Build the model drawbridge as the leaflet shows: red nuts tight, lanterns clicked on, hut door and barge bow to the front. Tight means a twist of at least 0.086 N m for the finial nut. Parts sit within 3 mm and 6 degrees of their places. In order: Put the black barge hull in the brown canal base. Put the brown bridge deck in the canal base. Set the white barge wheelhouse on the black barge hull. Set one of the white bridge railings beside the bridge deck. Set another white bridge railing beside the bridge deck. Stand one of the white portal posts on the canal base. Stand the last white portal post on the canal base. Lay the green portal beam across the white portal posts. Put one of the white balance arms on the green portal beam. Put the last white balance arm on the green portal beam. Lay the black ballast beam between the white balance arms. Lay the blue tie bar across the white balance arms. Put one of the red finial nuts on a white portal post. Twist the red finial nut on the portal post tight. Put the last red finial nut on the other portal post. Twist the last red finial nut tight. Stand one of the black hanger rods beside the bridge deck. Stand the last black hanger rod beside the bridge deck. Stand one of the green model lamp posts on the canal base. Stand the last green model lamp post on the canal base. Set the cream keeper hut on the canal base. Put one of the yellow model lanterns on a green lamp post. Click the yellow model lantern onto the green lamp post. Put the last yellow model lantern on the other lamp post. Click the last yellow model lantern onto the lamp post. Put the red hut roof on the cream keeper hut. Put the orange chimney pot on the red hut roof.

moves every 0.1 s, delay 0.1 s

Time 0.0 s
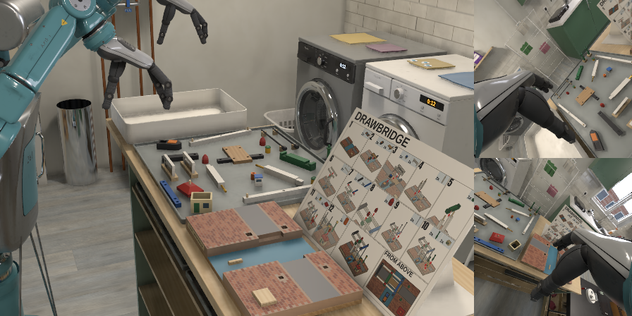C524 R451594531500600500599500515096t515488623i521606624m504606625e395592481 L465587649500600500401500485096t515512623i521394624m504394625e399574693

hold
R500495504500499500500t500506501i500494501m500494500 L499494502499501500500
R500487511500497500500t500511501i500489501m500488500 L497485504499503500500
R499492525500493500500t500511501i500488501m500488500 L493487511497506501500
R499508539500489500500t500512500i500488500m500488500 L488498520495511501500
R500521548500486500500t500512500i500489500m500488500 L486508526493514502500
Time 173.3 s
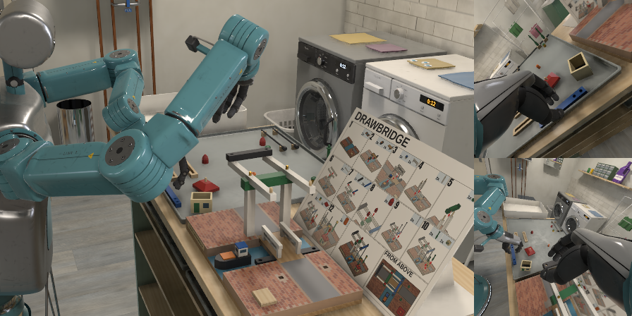C524 R494599531466593515540500591032t515523624i521570625m504570625e461599465 L461663579500600500407500462020t515470624i521436625m504435625e426606641

L505505502
L507502503
L508501504
L509501505500499500500t500497500
L509501505e499498501
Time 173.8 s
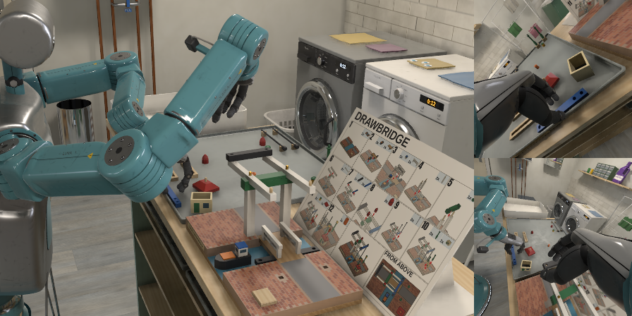C524 R494599531466593515540500591032t515523624i521570625m504570625e461599465 L464665579500600500407500463027t515477625i521436625m504435625e426607641

L509501505t500490499e499497501
L505501503t500487498
L500502501t500487498
L499501500t500488498
Lt500488497
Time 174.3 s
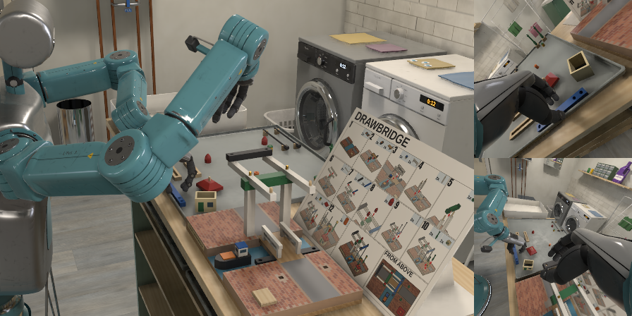C524 R494599531466593515540500591032t515523624i521570625m504570625e461599465 L466665580500600500407500462024t515474625i521436625m504435625e426606642

Lt500489497
Lt500488497
hold
hold
hold
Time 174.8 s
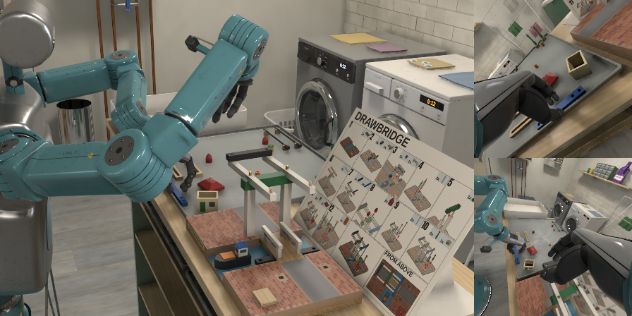C524 R494599531466593515540500591032t515523624i521570625m504570625e461599465 L466665580500600500407500462019t515470624i521436625m504435625e426606641

Lt500492498
hold
hold
Lt500493498
hold
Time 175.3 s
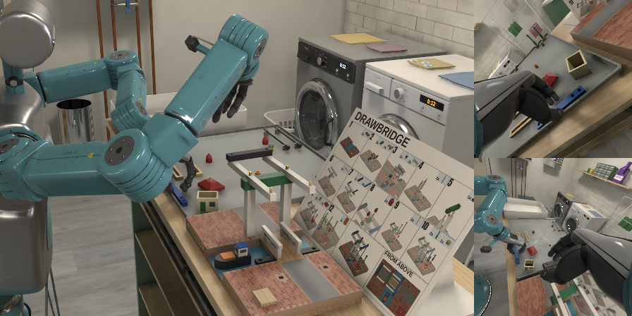C524 R494599531466593515540500591032t515523624i521570625m504570625e461599465 L466665580500600500407500462019t515470624i521436625m504435625e426606641

L500500501
L499499501
L502498502t500494499
L505498503t500495499
L508498504500500500500t500495499
L509499504
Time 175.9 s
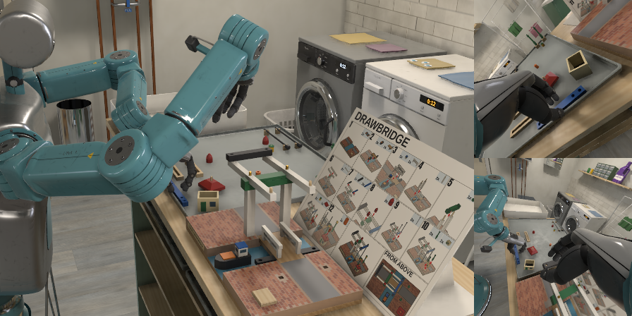C524 R494599531466593515540500591032t515523624i521570625m504570625e461599465 L466664580500600500407500462017t515468624i521436625m504435625e426606642

L508500503t500502500
L507500503t500505501
L507500504t500506501
L506500503
L502499501
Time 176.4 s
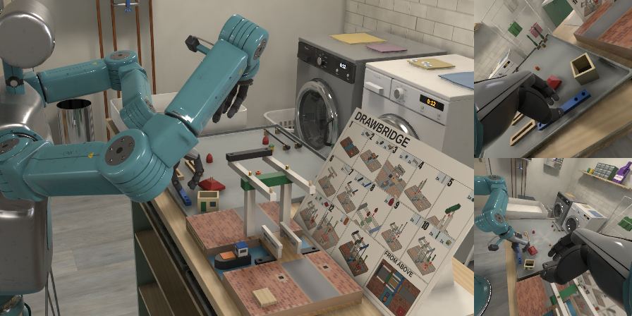C524 R494599531466593515540500591032t515523624i521570625m504570625e461599465 L471664582500600500407500462019t515470624i521436625m504435625e425607642

L497499498
L494499497
L494499497
hold
L499500500
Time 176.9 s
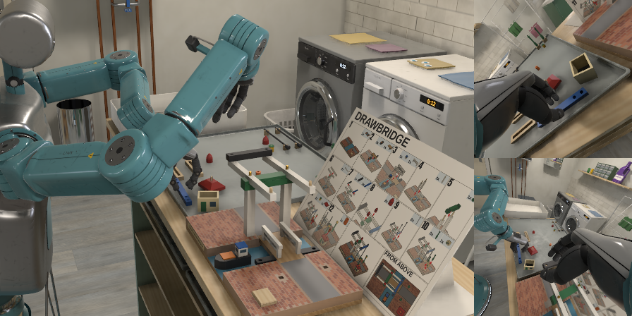C524 R494599531466593515540500591032t515523624i521570625m504570625e461599465 L469664582500600500407500462020t515471624i521436625m504435625e425607642

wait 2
L499501499500501500500
L499502499500503500500
L499502500500503500500
L499502500500503500500
L500503499
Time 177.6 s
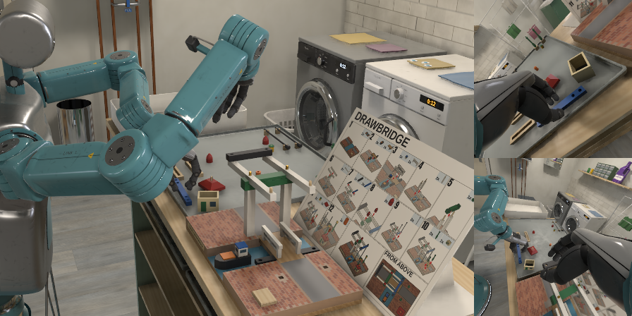C524 R494599531466593515540500591032t515523624i521570625m504570625e461599465 L468664581500600500406500465020t515471624i521436625m504435625e425607643

L500504500500501500500
L501505500500501500500
L501505501
L501504501
hold
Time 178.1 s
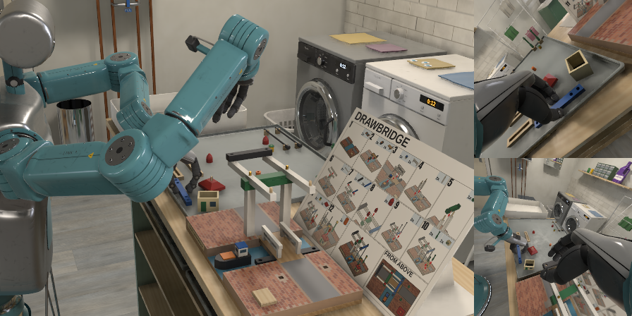C524 R494599531466593515540500591032t515523624i521570625m504570625e461599465 L469666581500600500405500467019t516470624i521436625m504435625e425608644

hold
Lt499499500i500502500m500502500
Lt500496500i500504500m500505500
hold
Lt500496500i500504500m500505500
Lt500501500i500504500m501500500
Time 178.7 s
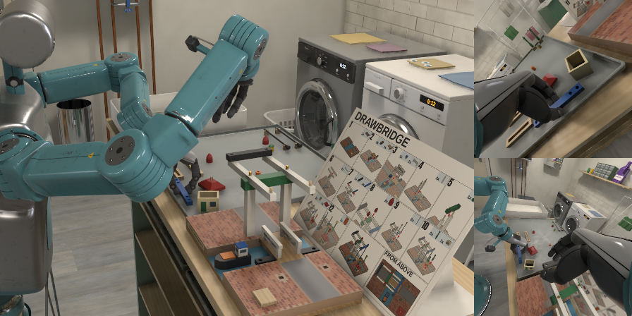C524 R494599531466593515540500591032t515523624i521570625m504570625e461599465 L469667582500600500405500467014t515468624i521439625m504439625e425608644

Lt500499500i501500500m500501500
Lt500493498i500503499m500502499
Lt501485495i499507497m500505498
L500499500t502482493i499510496m500506497
L500495500t502484494i499510496
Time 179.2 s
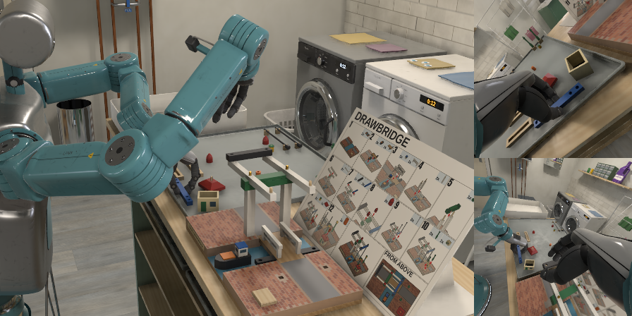C524 R494599531466593515540500591032t515523624i521570625m504570625e461599465 L469667582500600500405500467011t515466624i521440625m504440625e425608644

L500490500i500511496m500507497
L500487500e499490498
L500488499t501484495
L500493499
hold
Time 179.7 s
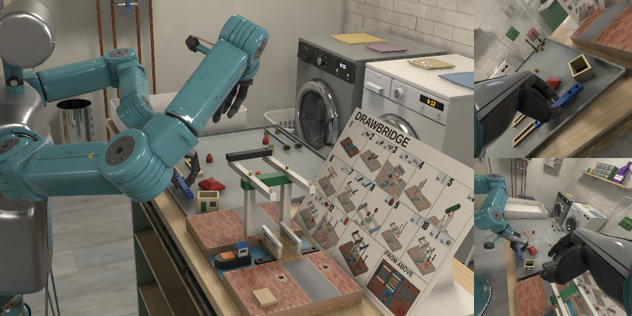C524 R494599531466593515540500591032t515523624i521570625m504570625e461599465 L469662581500600500405500467010t516465623i522441625m503441625e425605644

hold
hold
hold
L500487499500502500500
L500475498500505500500
L500474495500510500500
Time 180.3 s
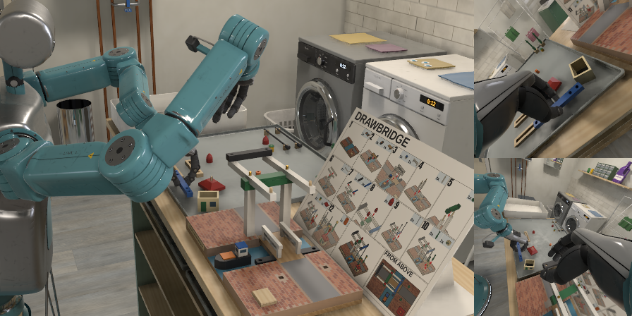C524 R494599531466593515540500591032t515523624i521570625m504570625e461599465 L469659581500600500405500468010t516465624i522441625m503441625e424604644

L500478491500516499500
L499481490500519499500
L499482490500519500500e495492506
L500483490500519500500e495493506
L500483489499519500500
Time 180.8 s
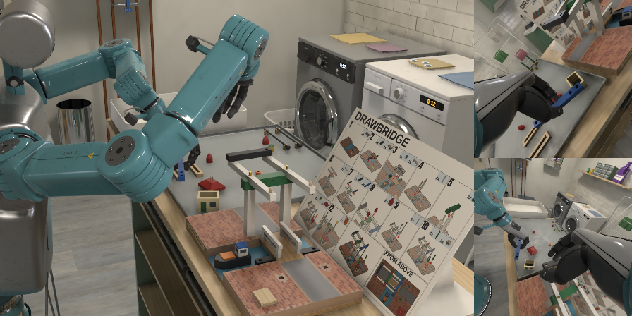C524 R494599531466593515540500591032t515523624i521570625m504570625e461599465 L468647577501600500400501496010t516465624i522441625m503441625e422599647

L499483490499519500500
L500483490499519499500
L500482490499519499500
L500482490500519500500
L500483490500519500500
